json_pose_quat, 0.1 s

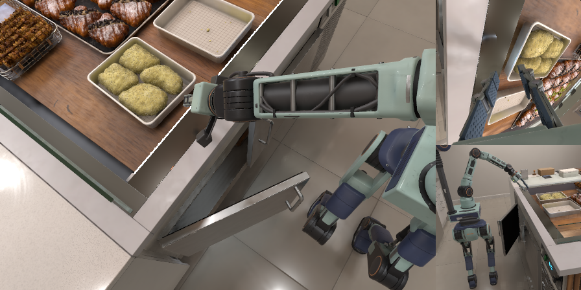R 193 -602 963, -17 -59 -79, 54 -72 43, 41. Camera 458 -300 1577, -30 -29 -91, -58 81 -7
{"arm": {"position": [0.193, -0.602, 0.963], "rotation": [0.279, 0.912, 0.246, -0.170], "gripper": 0.041}}

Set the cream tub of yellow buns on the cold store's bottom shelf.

{"arm": {"position": [0.185, -0.644, 0.961], "rotation": [0.276, 0.948, 0.128, -0.092]}}
